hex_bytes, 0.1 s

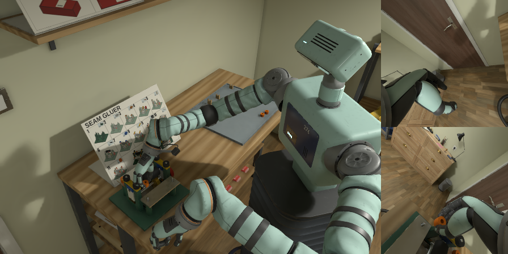R -162 815 737, 1 100 1, -68 1 -73, 14, tips 12 25 104, 20 51 106, 5 51 105. L -60 701 427, 0 100 -1, 97 0 23, 20, tips 13 -16 104, 12 -62 105, 5 -36 62. Base. Camera 992, 0 61 79, 100 0 0

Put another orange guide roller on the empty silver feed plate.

81781E899800800800FFF800800800800800800800800800800800800800800800BFD800800800800800800800800800800800800
